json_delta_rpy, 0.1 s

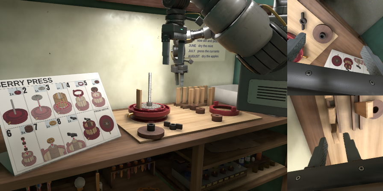R 588 -449 958, -4 -8 -100, -90 43 0, 32. L 362 134 1132, 0 0 -100, 0 100 0, 110. Base. Camera 14 876 1169, 53 -83 -20, -84 -54 2

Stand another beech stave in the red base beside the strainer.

{"right": {"position": {"x": 0.3, "y": 0.0, "z": -3.6}}}
